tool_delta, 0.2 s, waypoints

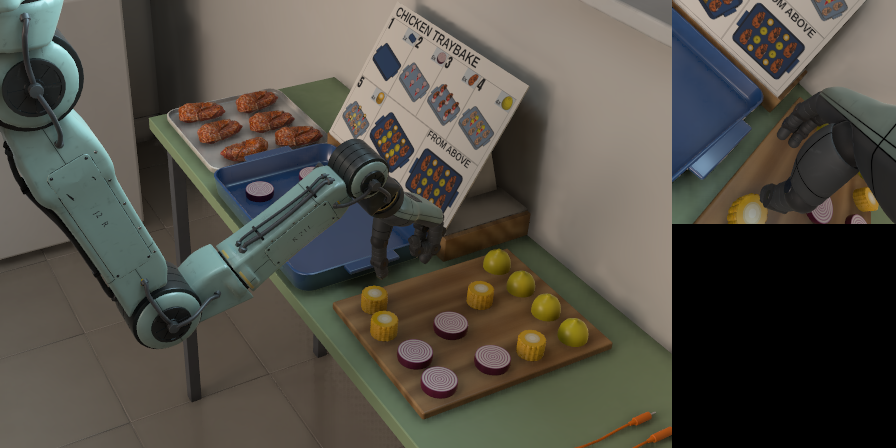R 133 964 1314, 0 100 1, 78 0 63, 65, tips 19 14 149, 31 97 150, 8 98 150, -13 48 79. Base. Camera 1900, 1 56 83, 100 -2 0

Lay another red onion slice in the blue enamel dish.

R448500501500499509501t500500500i500499500m500500500r500500500
